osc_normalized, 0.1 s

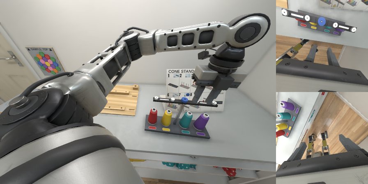R 374 -152 364, 0 0 -100, 0 -100 0, 110. L 433 101 295, 1 0 -100, 66 -75 1, 35. Base. Head 49 38. Camera 96 66 523, 51 60 -62, 76 -65 0

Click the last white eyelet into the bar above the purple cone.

[0.000, 0.000, 0.000, 0.000, 0.000, 0.000, -1.00, -0.017, 0.006, 0.007, 0.000, 0.000, 0.000, 0.36, 0.000, 0.000, 0.000, 0.000, 0.000]
